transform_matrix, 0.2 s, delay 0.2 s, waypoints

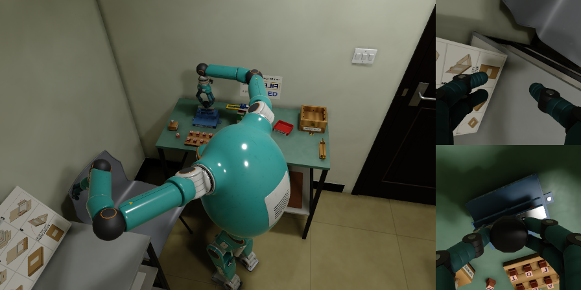R 522 -414 129, 0 0 -100, -99 -11 0, 34, tips 0 -27 145, 12 25 146, -12 25 146. L 446 469 223, 48 29 -83, -57 -62 -54, 48, tips 0 33 145, 12 -32 147, -12 -32 147. Base. Camera -491 703 1257, 46 -54 -70, -79 -61 -4
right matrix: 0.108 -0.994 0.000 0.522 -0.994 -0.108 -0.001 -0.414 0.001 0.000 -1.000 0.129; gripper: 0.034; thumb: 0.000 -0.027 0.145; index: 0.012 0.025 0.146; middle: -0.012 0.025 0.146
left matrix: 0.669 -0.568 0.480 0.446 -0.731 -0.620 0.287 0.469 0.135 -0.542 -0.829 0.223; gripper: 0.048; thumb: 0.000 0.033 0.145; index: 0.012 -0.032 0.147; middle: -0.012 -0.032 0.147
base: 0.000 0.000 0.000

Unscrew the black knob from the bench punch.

right matrix: 0.152 -0.988 -0.001 0.521 -0.988 -0.152 -0.001 -0.415 0.001 0.001 -1.000 0.129; gripper: 0.020; thumb: 0.000 -0.001 0.135; index: 0.012 0.005 0.140; middle: -0.012 0.006 0.140
left matrix: 0.669 -0.568 0.479 0.445 -0.731 -0.620 0.286 0.469 0.134 -0.542 -0.830 0.223; thumb: 0.000 0.034 0.146
